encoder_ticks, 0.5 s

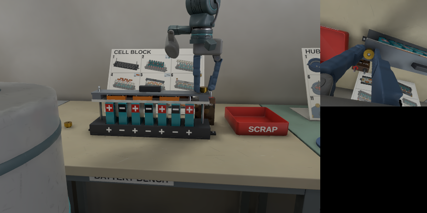R joints 52 46 89 0 45 -39, 407 -484 950, 0 1 -100, 22 97 1, 24. Torso joints 264. Base. Camera -311 -275 1079, 96 -11 -25, -12 -99 -1
2642,2577,3062,2049,2555,1601,24,264,0,0,2048

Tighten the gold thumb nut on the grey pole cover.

2640,2591,3033,2048,2566,2373,0,264,0,0,2048
